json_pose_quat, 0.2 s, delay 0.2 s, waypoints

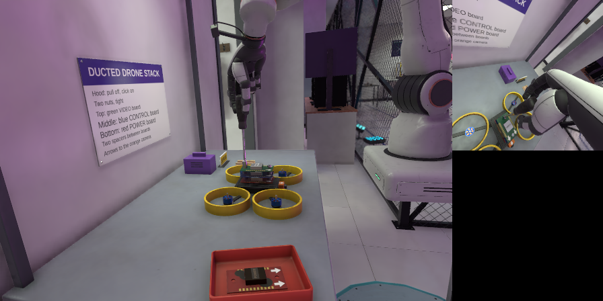R 570 72 1139, -2 1 -100, 50 -87 -1, 46, tips 21 33 176, 34 100 178, 9 101 178, -14 57 89, -31 55 83. Base. Camera 383 887 1215, 28 -93 -25, -96 -27 -8
{"arm": {"position": [0.570, 0.072, 1.139], "rotation": [0.005, -0.966, -0.257, 0.007], "gripper": 0.046, "thumb": [0.021, 0.033, 0.176], "index": [0.034, 0.100, 0.178], "middle": [0.009, 0.101, 0.178], "ring": [-0.014, 0.057, 0.089], "little": [-0.031, 0.055, 0.083]}, "base": [0.000, 0.000, 0.000]}

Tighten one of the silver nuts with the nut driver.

{"arm": {"position": [0.569, 0.072, 1.141], "rotation": [0.001, -0.890, -0.456, -0.001], "thumb": [0.022, 0.033, 0.176], "ring": [-0.014, 0.057, 0.092], "little": [-0.030, 0.055, 0.083]}}
